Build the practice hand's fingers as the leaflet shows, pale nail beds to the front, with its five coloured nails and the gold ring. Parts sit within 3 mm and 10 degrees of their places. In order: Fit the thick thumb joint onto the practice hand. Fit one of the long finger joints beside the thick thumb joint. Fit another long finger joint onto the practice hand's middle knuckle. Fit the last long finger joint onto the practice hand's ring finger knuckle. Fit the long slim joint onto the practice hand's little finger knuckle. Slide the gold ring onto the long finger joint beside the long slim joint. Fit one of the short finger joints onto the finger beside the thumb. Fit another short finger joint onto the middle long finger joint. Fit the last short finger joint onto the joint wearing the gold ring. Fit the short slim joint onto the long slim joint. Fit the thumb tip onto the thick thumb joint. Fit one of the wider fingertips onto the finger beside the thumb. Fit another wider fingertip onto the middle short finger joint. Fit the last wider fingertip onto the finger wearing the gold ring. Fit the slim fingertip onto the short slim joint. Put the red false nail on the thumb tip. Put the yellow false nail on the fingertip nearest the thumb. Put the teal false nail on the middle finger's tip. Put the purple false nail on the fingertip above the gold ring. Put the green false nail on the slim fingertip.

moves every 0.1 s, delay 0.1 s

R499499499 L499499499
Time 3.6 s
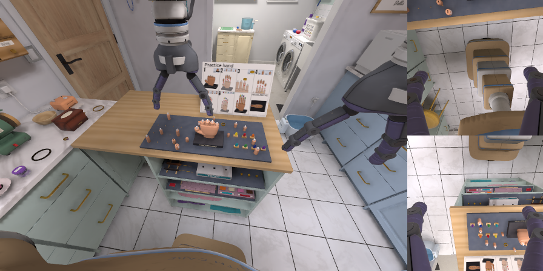C546 R558549288500600500402500519126t500426646i500574647e596477246 L485551326500600500598500481126t500575646i500426647e442480286 E511545

L493499497
L482499494
L468498490
L456498488
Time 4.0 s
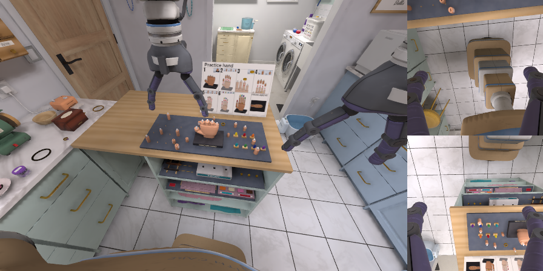C546 R557549288500600500402500519126t500426646i500574647e596478246 L478551324500600500598500481126t500575646i500426647e434479286 E511545

L449498486
L445499485
L444499484
L446498484
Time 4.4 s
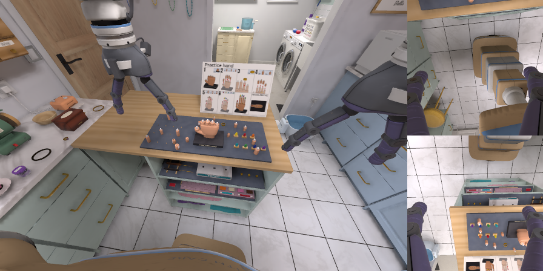C546 R558549288500600500402500519126t500426646i500574647e596478246 L456551318501600500598499481126t500575646i500426647e413479281 E511545

L452498486
L461498489
L476499493
L490499496
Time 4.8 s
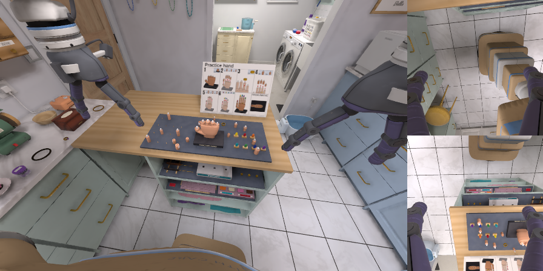C546 R558549288500600500402500519126t500426646i500574647e596478246 L440551314501600500598499481126t500575646i500426647e400481276 E511545

hold
hold
hold
hold
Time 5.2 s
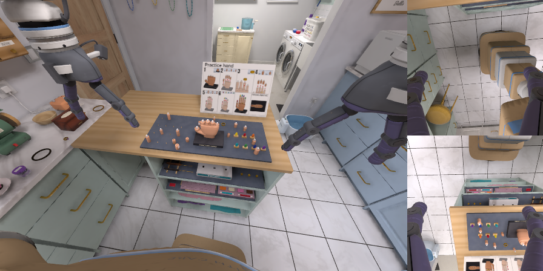C546 R558549288500600500402500519126t500426646i500574647e596478246 L440551314500600500598500481126t500575646i500426647e400481275 E511545

L500498498
L500497497
hold
hold
hold
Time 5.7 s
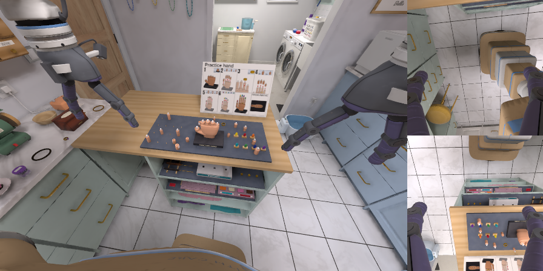C546 R558549288500600500402500519126t500426646i500574647e596478246 L440550314500600500598500481126t500575646i500426647e400480275 E511545

R500498498
R500494498e503501509 L500494499e499498506
R500486498e506498516 L500485498e498494510
R501478499e505491515 L501477499e499485508
R501473499e499482507 L501473499e502478503
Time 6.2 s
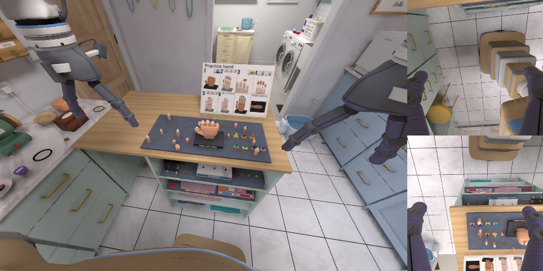C546 R558548288500600500402500519126t500426646i500574647e598479250 L440550314500600500598500481126t500575646i500426647e399481277 E511545

R500473498e497478502 L500472498e503476500
R500475498e497477501 L500474497e502477500
R500477498e498478501 L500477498e502478501
R500478499e498479501 L500478499e502479502
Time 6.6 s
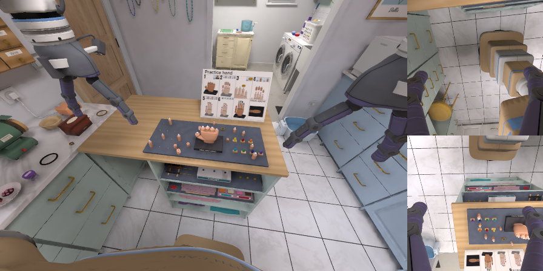C546 R558547288500600500402500519126t500426646i500574647e597479251 L440549314500600500598500481126t500575646i500426647e400480277 E511545

R501481499e500480502 L501481500e501480502
R501487499e502484504 L501486499e499484504
hold
hold
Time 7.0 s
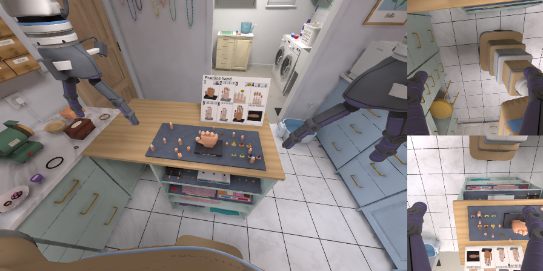C546 R558549289500600500402500519126t500426646i500574647e598481252 L440550315500600500598500481126t500575646i500426647e399482278 E511545

hold
hold
R500498498
B500501502
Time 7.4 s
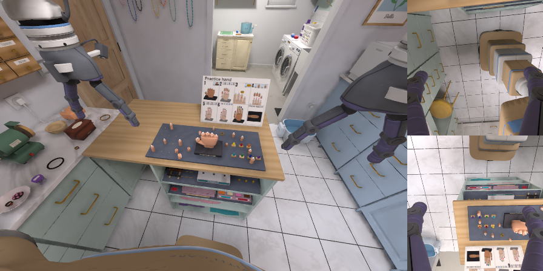C546 R558549289500600500402500519126t500426646i500574647e598481252 L440550315500600500598500481126t500575646i500426647e399482278 E511545

B502505510
B506512523
B509520538
B511526550
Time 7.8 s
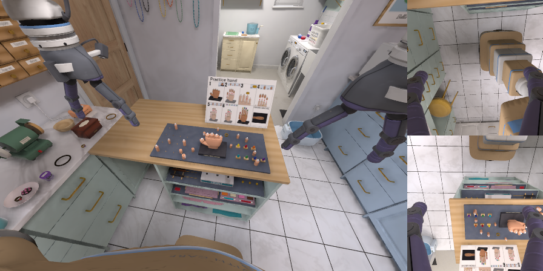C546 R557549289499600500402499519126t500426646i500574647e596481253 L439550315499600500598501481126t500575646i500426647e398482279 E511545

B513532561
B514536569
B515540575
B516541578
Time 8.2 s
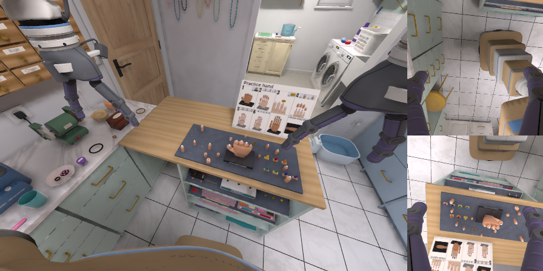C546 R558549289500600500402500519126t500426646i500574647e598481251 L440550314500600500598500481126t500575646i500426647e399482278 E511545

B516541577
B515539575
B514536568
B512531559
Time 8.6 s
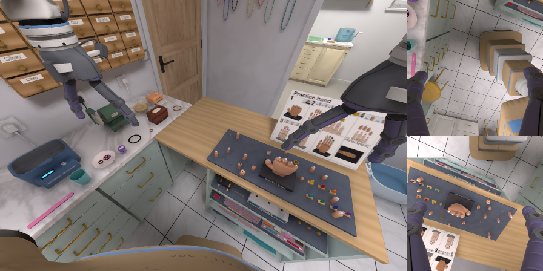C546 R558549288500600500402500519126t500426646i500574647e598481251 L440551314500600500598500481126t500575646i500426647e399482277 E511545

B510525548
B508518535
B505511521
hold
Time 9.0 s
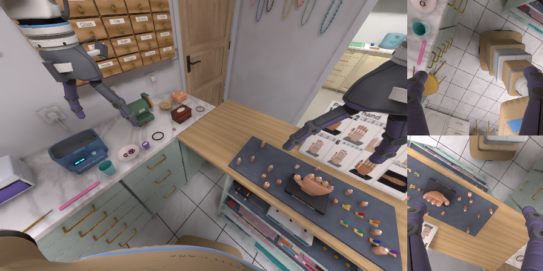C546 R558549288500600500402500519126t500426646i500574647e600481251 L440550314500600500598500481126t500575646i500426647e400482278 E511545

hold
hold
hold
hold
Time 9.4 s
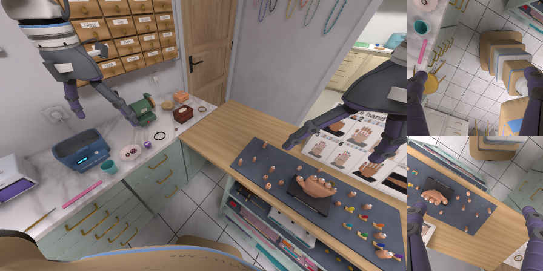C546 R558549289500600500402500519126t500426646i500574647e598481252 L440550315500600500598500481126t500575646i500426647e399482278 E511545

E495500
E475501
E444503
E409504
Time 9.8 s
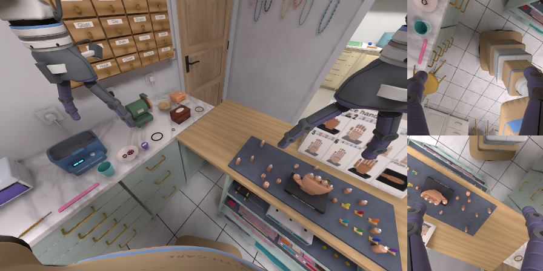C546 R553549293500600500401500511126t500426646i500574647e596481260 L433550309500600500599500489126t500575646i500426647e396482270 E507546

E381506
E366506
E366506
E384505
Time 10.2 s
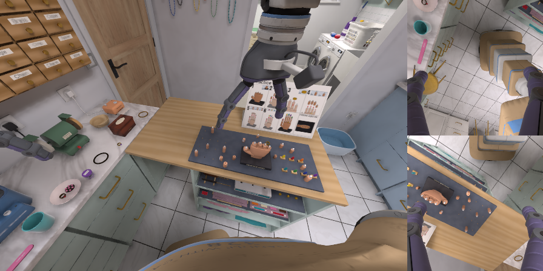C548 R514548312500600500408500460126t500426646i500574647e568481304 L402550266500600500592500540126t500575646i500426647e389482213 E477547

E414504
R502499499
hold
hold
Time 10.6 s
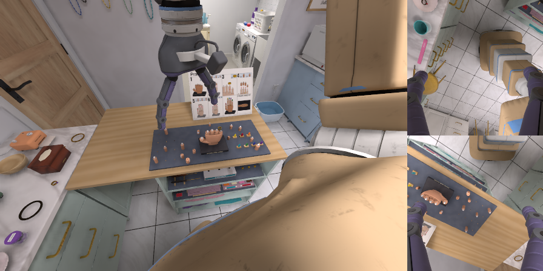C548 R490548313500600500423500436126t500426646i500574647e544480321 L396550237500600500576500564126t500575646i500426647e398482182 E460548

hold
hold
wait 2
R506503503t500509500i500491500e505500501
R511508506500501500500t500512500i500488500e511500502
